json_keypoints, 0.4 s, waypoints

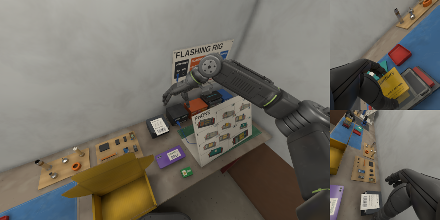R 508 -56 1096, 0 0 -100, 17 99 0, 81, tips 13 -10 103, 18 89 104, 3 90 105, -11 90 102, -24 88 86. L -6 689 834, -1 -1 -100, -91 -42 1, 54, tips 12 -6 104, 19 -72 106, 6 -72 105, -9 -35 47, -18 -35 43. Base. Camera 131 0 1457, 69 -1 -72, -2 -100 0
{"right": {"points": [507.5, -55.7, 1215.8, 499.2, -105.4, 1095.8, 516.2, -6.3, 1095.7], "thumb": [12.6, -10.4, 103.3], "index": [17.7, 89.1, 104.2], "middle": [3.3, 89.7, 105.3], "ring": [-10.5, 90.0, 102.2], "little": [-23.6, 87.9, 85.7]}, "left": {"points": [-5.7, 689.5, 953.6, -39.9, 673.4, 833.9, 27.1, 704.0, 833.3], "thumb": [12.4, -5.6, 104.5], "index": [19.5, -72.0, 105.6], "middle": [5.5, -71.7, 105.2], "ring": [-8.6, -35.4, 46.8], "little": [-18.4, -35.1, 42.6]}, "base": [0.0, 0.0, 0.000]}

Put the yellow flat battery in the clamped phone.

{"right": {"points": [507.8, -55.8, 1215.5, 499.5, -105.5, 1095.6, 516.5, -6.3, 1095.5], "thumb": [12.5, -10.3, 103.3], "index": [17.8, 89.0, 104.3], "middle": [3.3, 89.6, 105.3], "ring": [-10.6, 89.9, 102.2], "little": [-23.7, 87.8, 85.8]}, "left": {"points": [-12.9, 693.9, 926.2, -41.3, 681.4, 806.6, 12.2, 706.0, 805.8], "thumb": [12.4, -16.7, 103.9], "index": [19.1, -67.2, 105.6], "middle": [5.3, -65.9, 104.4], "ring": [-8.8, -35.1, 46.9], "little": [-18.1, -35.2, 42.5]}, "base": [0.0, 0.1, 0.000]}
